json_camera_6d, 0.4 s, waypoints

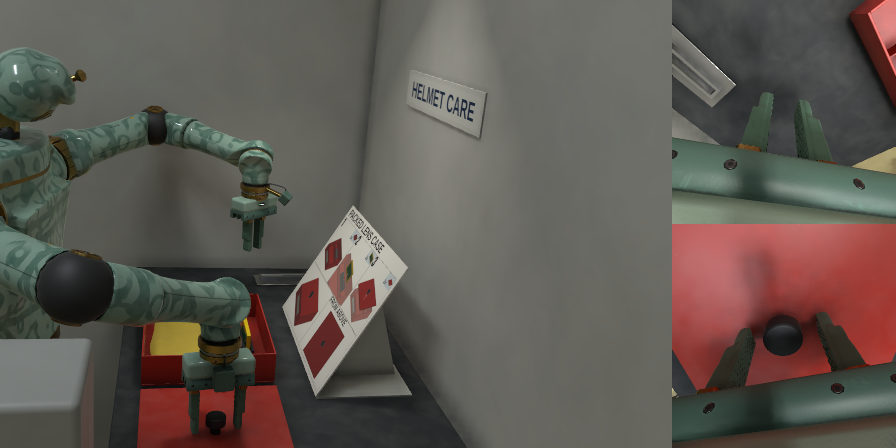R -199 329 1207, -8 97 24, 92 -2 38, 61. L -202 50 1756, -8 95 29, -63 18 -76, 23. Base. Camera 704, 9 -96 -28
{"right": {"position": [-0.199, 0.329, 1.207], "rotation": [-0.373, -0.251, 0.893, 0.925, -0.018, 0.381], "gripper": 0.061}, "left": {"position": [-0.202, 0.050, 1.756], "rotation": [0.776, 0.241, -0.583, -0.626, 0.179, -0.759], "gripper": 0.023}, "base": [0.000, 0.000, 0.000]}

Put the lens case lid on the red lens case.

{"right": {"position": [-0.199, 0.330, 1.207], "rotation": [-0.372, -0.251, 0.893, 0.925, -0.019, 0.380], "gripper": 0.021}, "left": {"position": [-0.202, 0.050, 1.756], "rotation": [0.776, 0.242, -0.583, -0.626, 0.179, -0.759], "gripper": 0.023}, "base": [0.000, 0.000, 0.000]}
